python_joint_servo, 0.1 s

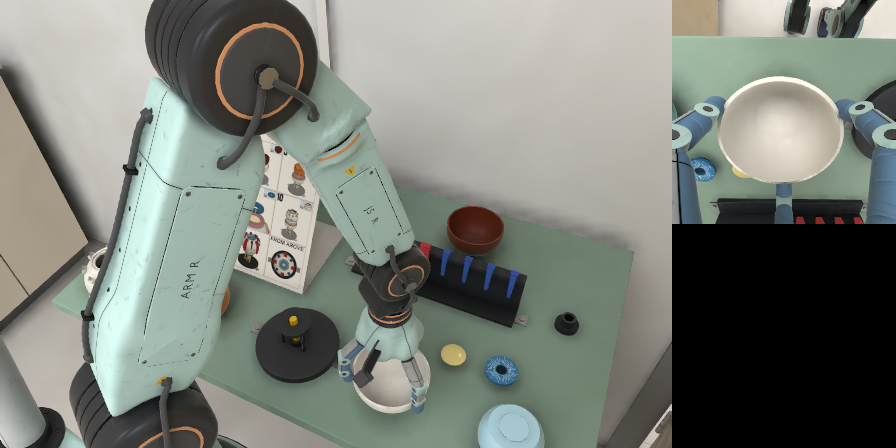R joints 23 15 139 9 18 -97, 272 -123 885, 0 0 -100, 40 92 0, 112, tips 0 -68 148, 53 30 147, -55 32 147. Torso joints 276. Base. Camera -131 -339 1646, 58 42 -70, 54 -84 -6
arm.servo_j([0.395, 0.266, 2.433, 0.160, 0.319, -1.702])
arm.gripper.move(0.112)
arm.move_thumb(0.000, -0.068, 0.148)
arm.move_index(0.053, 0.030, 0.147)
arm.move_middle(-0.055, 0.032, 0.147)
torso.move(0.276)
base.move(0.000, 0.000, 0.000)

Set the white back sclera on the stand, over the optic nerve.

arm.servo_j([0.295, 0.149, 2.454, 0.094, 0.410, -1.538])
arm.gripper.move(0.097)
arm.move_thumb(0.000, -0.060, 0.149)
arm.move_index(0.042, 0.024, 0.148)
arm.move_middle(-0.041, 0.024, 0.148)
